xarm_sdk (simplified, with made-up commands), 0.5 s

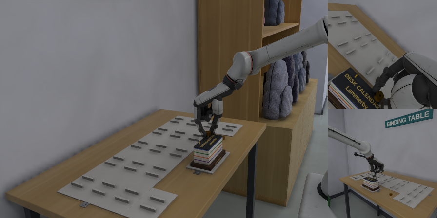R 538 -16 102, 0 1 -100, 98 19 0, 0, tips 5 54 176, 38 79 178, 9 63 100, -14 58 89, -30 57 80. Base. Camera 137 1026 542, 47 -83 -30, -88 -48 -5
arm.set_servo_cartesian([537.7, -16.2, 101.8, 179.9, -0.6, 100.9])
arm.set_gripper_position(0)
arm.move_thumb(5.2, 54.1, 176.0)
arm.move_index(37.7, 79.5, 177.9)
arm.move_middle(9.1, 62.8, 99.6)
arm.move_ring(-14.0, 57.9, 89.1)
arm.move_little(-30.4, 57.1, 80.0)
base.move(0.0, 0.0, 0.0)

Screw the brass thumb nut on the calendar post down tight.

arm.set_servo_cartesian([537.7, -16.2, 101.8, 179.9, -0.6, 100.8])
arm.move_thumb(17.3, 56.5, 174.7)
arm.move_index(29.4, 75.4, 175.9)
arm.move_middle(9.1, 62.7, 98.9)
arm.move_ring(-14.1, 58.0, 88.3)
arm.move_little(-30.2, 57.5, 79.6)
base.move(0.0, 0.1, 0.0)
